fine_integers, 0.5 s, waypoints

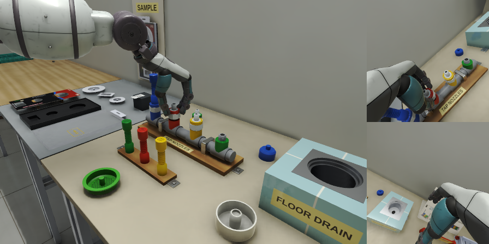R 693 0 356, 0 0 -100, 100 0 0, 119, tips 21 -14 152, 30 130 154, 6 130 155. L 712 549 105, 0 1 -100, -99 13 1, 26, tips 21 -34 153, 34 -80 155, 9 -81 154. Base. Camera 311 22 379, 57 69 -43, 77 -64 0
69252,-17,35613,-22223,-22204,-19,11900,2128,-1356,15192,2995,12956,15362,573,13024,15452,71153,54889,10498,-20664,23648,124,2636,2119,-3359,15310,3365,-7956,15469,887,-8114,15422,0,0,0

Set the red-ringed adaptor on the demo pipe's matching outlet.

69395,-30,35547,-22225,-22192,-6,11900,2125,-1353,15192,2996,12954,15362,572,13023,15453,71166,54972,10091,-10761,29578,126,1180,2394,-5988,14503,3168,-6663,15084,799,-6998,14941,-2,1,-3
